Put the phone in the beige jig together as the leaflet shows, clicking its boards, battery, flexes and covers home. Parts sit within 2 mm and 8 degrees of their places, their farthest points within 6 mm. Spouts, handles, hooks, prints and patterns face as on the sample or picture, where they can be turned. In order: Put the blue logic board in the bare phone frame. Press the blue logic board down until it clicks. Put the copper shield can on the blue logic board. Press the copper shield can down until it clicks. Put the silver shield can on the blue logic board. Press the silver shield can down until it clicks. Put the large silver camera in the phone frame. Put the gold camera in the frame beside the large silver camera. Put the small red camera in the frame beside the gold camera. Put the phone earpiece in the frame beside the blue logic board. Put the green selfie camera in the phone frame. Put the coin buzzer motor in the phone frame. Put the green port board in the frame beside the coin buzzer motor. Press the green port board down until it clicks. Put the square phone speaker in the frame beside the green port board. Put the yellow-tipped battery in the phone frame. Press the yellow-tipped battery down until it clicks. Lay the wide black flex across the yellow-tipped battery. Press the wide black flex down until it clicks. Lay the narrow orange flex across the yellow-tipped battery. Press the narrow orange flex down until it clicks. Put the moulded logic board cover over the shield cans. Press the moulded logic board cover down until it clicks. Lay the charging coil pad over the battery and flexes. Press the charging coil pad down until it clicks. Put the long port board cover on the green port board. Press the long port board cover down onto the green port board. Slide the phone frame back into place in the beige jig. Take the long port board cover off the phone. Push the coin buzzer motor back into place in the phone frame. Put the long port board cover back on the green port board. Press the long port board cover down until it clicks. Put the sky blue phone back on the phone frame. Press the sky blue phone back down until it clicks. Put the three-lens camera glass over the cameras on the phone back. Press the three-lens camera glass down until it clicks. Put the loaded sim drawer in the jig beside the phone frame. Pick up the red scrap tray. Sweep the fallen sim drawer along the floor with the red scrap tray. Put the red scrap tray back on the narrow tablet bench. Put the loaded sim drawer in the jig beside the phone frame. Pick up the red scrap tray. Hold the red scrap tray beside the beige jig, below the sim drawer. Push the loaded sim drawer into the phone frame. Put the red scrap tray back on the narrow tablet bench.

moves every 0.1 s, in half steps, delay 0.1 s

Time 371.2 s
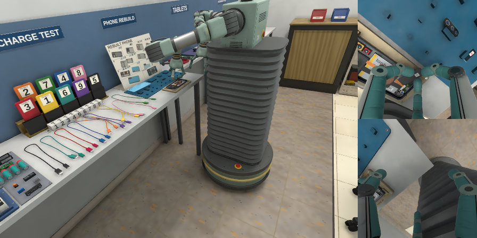C532 R529610581487599504596514475141t500422646i568539646m433539646e537538647 L484621570488599511436484576017t500517632i515493632m486493632e467556498

L498498505
L499496503
hold
hold
hold
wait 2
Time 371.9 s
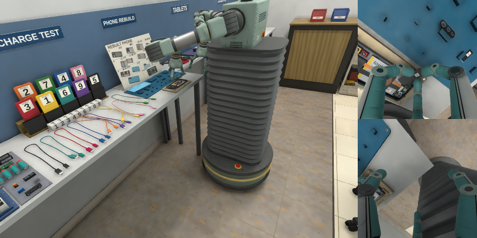C532 R529610581487599504596514475141t500422646i568539646m433539646e537538647 L483621571488599512437483576017t500517632i515493632m486493632e467556499

hold
L504496500505502504500
L504494500507502508500
L505496497508502507500
hold
L504498498504500503500
L504498500
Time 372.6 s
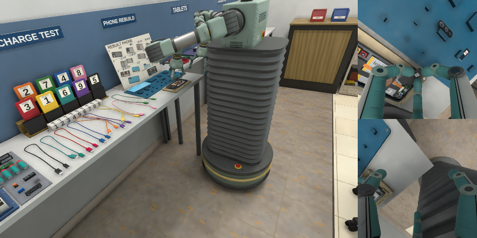C532 R529610581487599504596514475141t500422646i568539646m433539646e537538647 L483621571485598516439478576017t500517632i515493632m486493632e467556496

L504500500
hold
hold
hold
hold
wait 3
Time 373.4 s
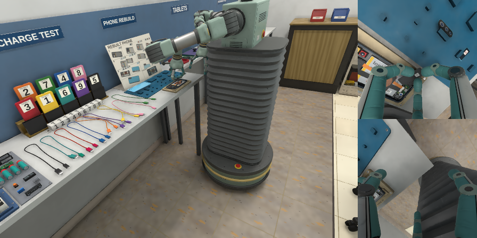C532 R529610581487599504596514475141t500422646i568539646m433539646e537538647 L483621571484597517439477576017t500517632i515493632m486493632e468557496

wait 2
L504500500
hold
L505498497
L505498497
hold
L504498498498498501500
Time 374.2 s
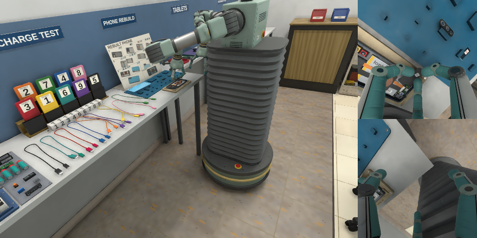C532 R529610581487599504596514475141t500422646i568539646m433539646e537538647 L484621571484597517439477576017t500517632i515493632m486493631e468557496

L504498498497496499500
L504498498
L504498498
hold
hold
hold
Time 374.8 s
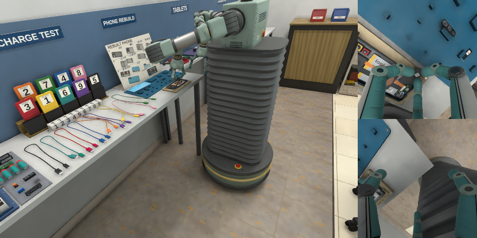C532 R529610581487599504596514475141t500422646i568539646m433539646e537538647 L484621570484598515437478575017t500517632i515493632m486493631e468557496

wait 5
L504498498500498500500
L504498498499498498500
L505498497499496498500
L504498498497496499500
L504498498497494499500
L501498497497490499500
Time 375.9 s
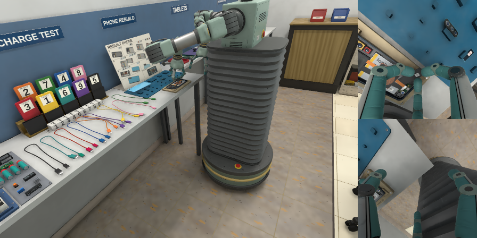C532 R529610581487599504596514475141t500422646i568539646m433539646e537538647 L484621569485598514436480574017t500517632i515493632m486493631e468557496

L501498497499488498500
L500498496499486498500
L500498496501486497500
hold
hold
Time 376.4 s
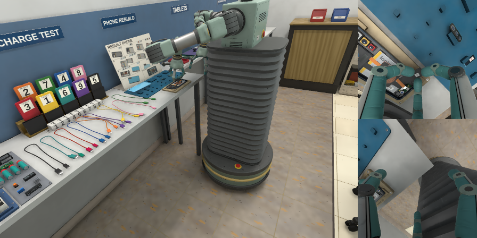C532 R529610581487599504596514475141t500422646i568539646m433539646e537538647 L484621569486598512429481568017t500517632i515493632m486493632e468557496

hold
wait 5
L503496501499500498500
L503496501498498496500
L503496501498496496500
L502498499498494496500
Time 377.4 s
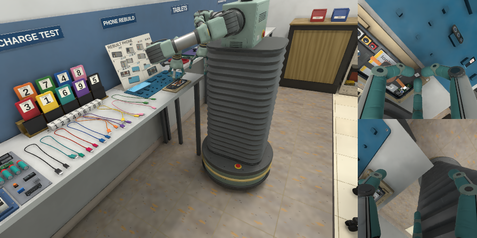C532 R529610581487599504596514475141t500422646i568539646m433539646e537538647 L484621568487599511427483566017t500517632i515493632m486493632e468557496

L502498499499494498500
L504498498499494498500
L505498497497494499500
L507498496497494499500
hold
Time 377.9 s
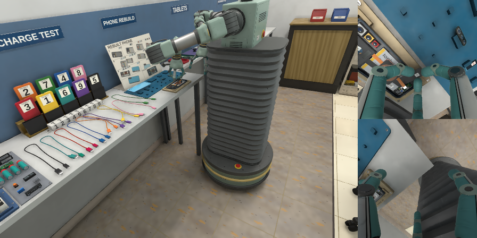C532 R529610581487599504596514475141t500422646i568539646m433539646e537538647 L484621568489599509424485563017t500517632i515493632m486493632e468558497

L504496498500498500500
hold
hold
hold
hold
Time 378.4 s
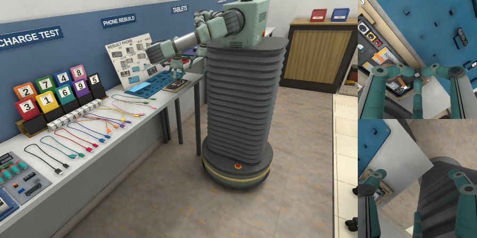C532 R529610581487599504596514475141t500422646i568539646m433539646e537538647 L484621567489599509423486562017t500517632i515493632m486493632e468558497

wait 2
L504498498500498500500
L505498497499496498500
L507498496498494496500
L505498497498494496500
L505500497496494497500
L505500497496494497500
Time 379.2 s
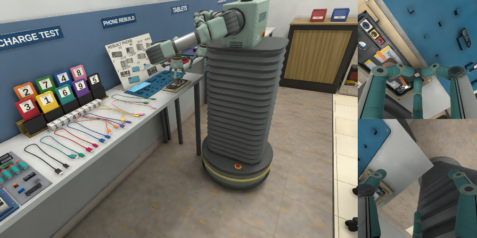C532 R529610581487599504596514475141t500422646i568539646m433539646e537538647 L485622567490599507420488559017t500517632i515493632m486493632e468558496

L505500497496494497500
L504500498498496496500
L504500498498498496500
L504500498498498496500
hold
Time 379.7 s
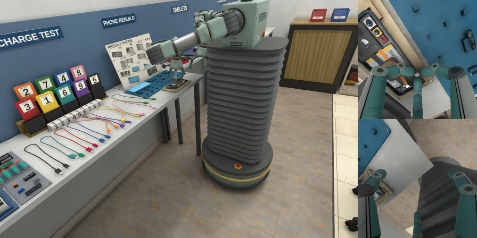C532 R529610581487599504596514475141t500422646i568539646m433539646e537538647 L485622566493600505418491556017t500517632i515493632m486493632e468559497

hold
hold
hold
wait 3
R501500486
R502502470
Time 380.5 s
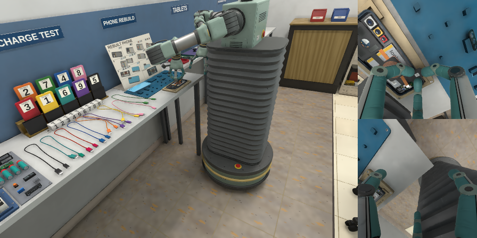C532 R529610581487599504596514475141t500422646i568539646m433539646e537538647 L485622566493600504417492556017t500517632i515493632m486493632e468559497

R501502452 L502496499
R501504443
R493506438
R486510437500502500500 L502498499
R477514442
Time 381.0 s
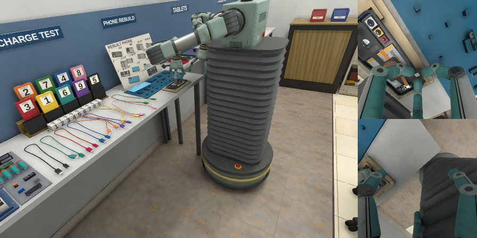C532 R528612569487599504596514474141t500422646i568539646m433539646e531540637 L485622566493600504417492556017t500517632i515493632m486493632e468559497

R470516446498502501500
R462518452
R457518460498502501500
R454518475501502502500
R453516489501502502500
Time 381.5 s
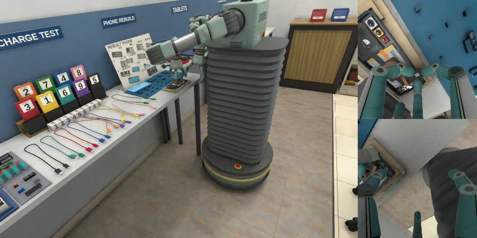C532 R519616558487599504595514473141t500422646i568539646m433539646e527544625 L485622566493600504417492556017t500517632i515493632m486493632e468559497

R462512501
R474508503
R488502502
hold
hold
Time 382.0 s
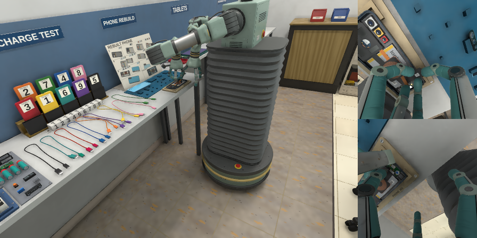C532 R512619557487599504595514472141t500422646i568539646m433539646e527546623 L485622566493600504417492556017t500517632i515493632m486493632e468559497

R503498501
hold
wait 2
R502500499
R500502500
R500504500
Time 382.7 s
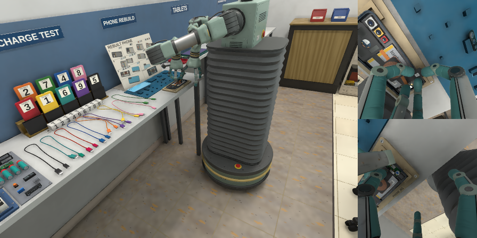C532 R512619557486599504595514472141t500422646i568539646m433539646e527546623 L485622566493600504417492556017t500517632i515493632m486493632e468559497

R501504502
R503504501
R503502501
hold
R503500501
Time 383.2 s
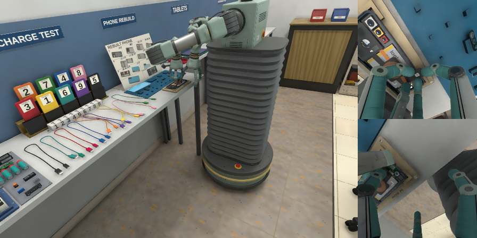C532 R511620557486599504595514472141t500422646i568539646m433539646e527547622 L485622566493600504417492556017t500517632i515493632m486493632e468559497

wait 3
R503500501
hold
Rt500501501
R503500501
hold
hold
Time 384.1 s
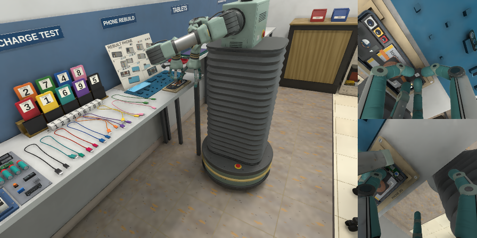C532 R511621557486599504595515472141t500421647i568539646m433539646e527547622 L485622566494600504417492556017t500517632i515493632m486493632e468559497

R503502501
hold
hold
R503502501t500502500
hold
hold
R503502501
hold
R504504500t500503501
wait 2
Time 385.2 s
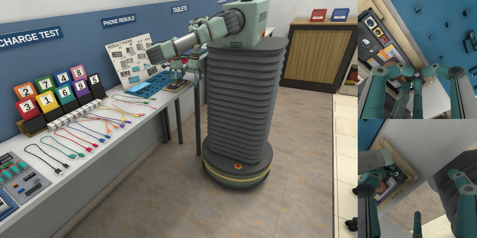C532 R511621557485599505595515472141t500421646i568539646m433539646e527547622 L485622566494600504417492556017t500517632i515493632m486493632e468559497

hold
hold
R503504501t500504502
hold
hold
R504504500t500505502
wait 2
R503506501
Rt500506501
R504506500
R504508500
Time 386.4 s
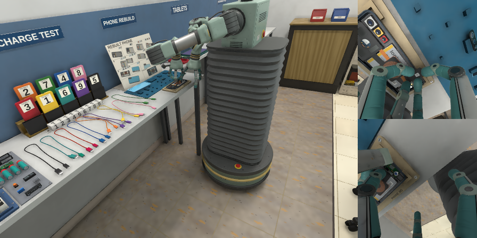C532 R511622557484599505595517472141t500421646i568539646m433539646e527548622 L485622566494600504417492556017t500517632i515493632m486493631e468559497

Rt500506502
hold
hold
Rt500507503
hold
R504508500t500508503
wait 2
R505508502
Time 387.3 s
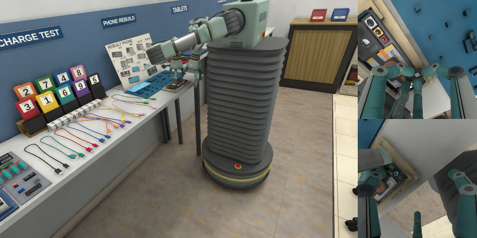C532 R511622557483598505594517472141t500421646i568539646m433539646e527548622 L485622566494600504417492556017t500517632i515493632m486493631e468559497

R505510502t500508503
R505510502498500492500t500509503
hold
R504510500
Rt500510503
hold
R505510502t500511503
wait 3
R505512502t500511503
hold
R507512501
R507512501t500512503
hold
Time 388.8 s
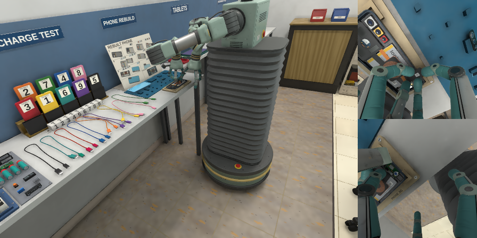C532 R511622557482598505594518472141t500421646i568539646m433539646e527548622 L485622566494600505417492556017t500518632i515493632m486493631e468559497

hold
R507512501
R507514501
Rt500513503
hold
Rt500513504
hold
Rt500514504
hold
hold
R507514501t500515504
hold
R507516501
hold
Rt500516505
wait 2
R508516502
R508518502t500517504
hold
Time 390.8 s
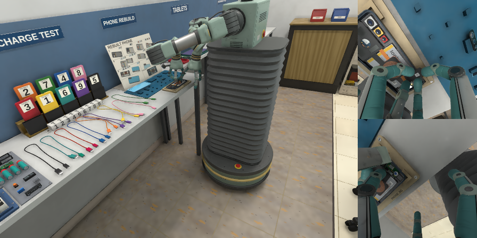C532 R511622557481598505594520472141t500421647i568539646m433539646e527548621 L485622566494600505417492556017t500518632i515493632m486493631e468559496

R509518500
hold
hold
R508518502
Rt500518504
hold
hold
Rt500519504
R510520501t500519505
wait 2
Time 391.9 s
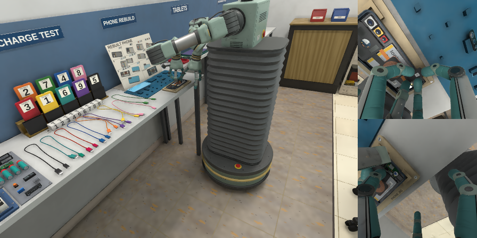C532 R511623557480598505594520472141t500421646i568539646m433539646e527548621 L485622566494600505417492556017t500518632i515493632m486493631e468559496

Rt500520505
hold
Rt500521505
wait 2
R507516501t500522505
R505512502
R505508502t500522505
R506504503
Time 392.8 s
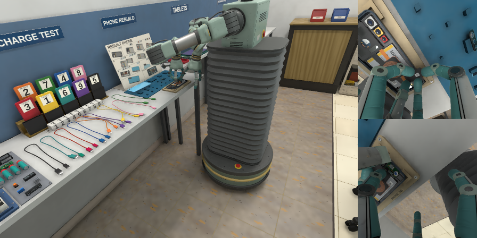C532 R511623557480598505594520472141t500421646i568539646m433539646e526548621 L485622566494600505417492556017t500518632i515493632m486493631e468559496

R506502503
R506500503
R508498502
R508496502t500516503
R507496501t500514503
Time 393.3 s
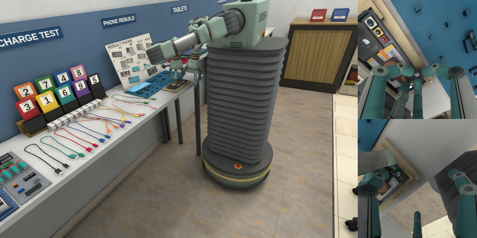C532 R511621557483598505594517472137t500427648i568539646m433539646e527547622 L485622566494600504417492556017t500517632i514493632m486493631e468559497

R507494501t500512502
R508494502t500510502
R508494502t500508501
R509496504t500504500
R510496506t500502500
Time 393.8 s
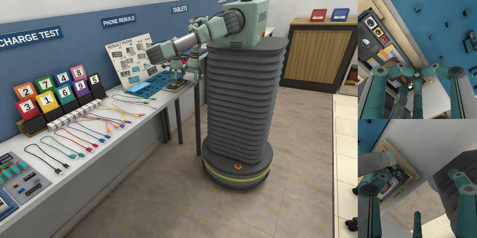C532 R511620557485599504595516472134t500432650i568539646m433539646e527546623 L485622566493600504417492556017t500517632i514493632m486493631e468559497

R509498509t500499499
R508498510t500497499
R506500506t500495499
R504502503t500494499
R503504501t500494499
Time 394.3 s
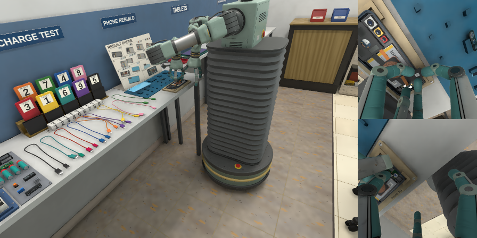C532 R512619559487599504595514472136t500429648i568539646m433539646e527546624 L485622566493600504417492556017t500517632i514493632m486493632e468559497

R502504499t500494498
R500504500t500493498
Rt500493498
R501502502t500494498
hold
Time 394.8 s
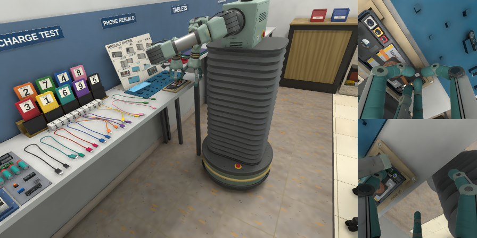C532 R512620559486599504595514472141t500421646i568539646m433539646e527547624 L485622566494600504417492556017t500518632i515493632m486493632e468559497

R503500501
hold
Rt500500501
Rt500501501
hold
R503498501t500502501
R503496501t500502501
R504494500t500503501
R504492500
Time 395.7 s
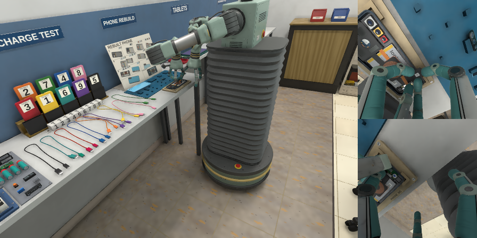C532 R512620559486599504595514472142t500420646i568539646m433539646e527547624 L485622566494600504417492556017t500518632i515493632m486493632e468559497

R504490500
R504492500 L502496499
R504494500
hold
Rt500499500 L502498499
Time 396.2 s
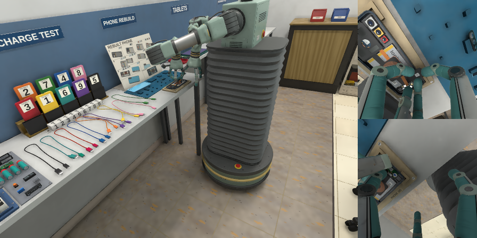C532 R513619559487599504595514472140t500422647i568539646m433539646e527546624 L485622566493600504417492556017t500517632i514493632m486493632e468558497

L501498497
R503500501
R503502501
hold
R502502499t500501500
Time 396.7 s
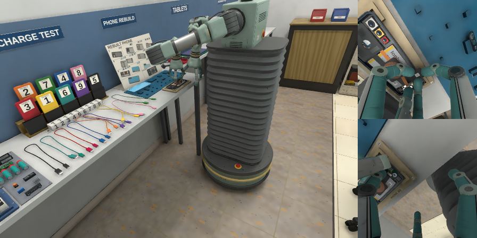C532 R513619559487599504595514472141t500421647i568539646m433539646e527546624 L485622565493600504417492556017t500517632i514493632m485493632e468558496

R502502499
hold
R503502501
Rt500501500
hold
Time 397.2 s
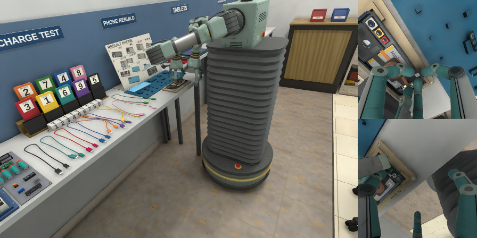C532 R513620559486599504595514472141t500422647i568539646m433539646e527547624 L485622565494600504417492556017t500517632i514493632m485494632e468559496

Rt500501500
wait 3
R501502502
hold
R501504502t500502501
hold
hold
R503502501
hold
hold
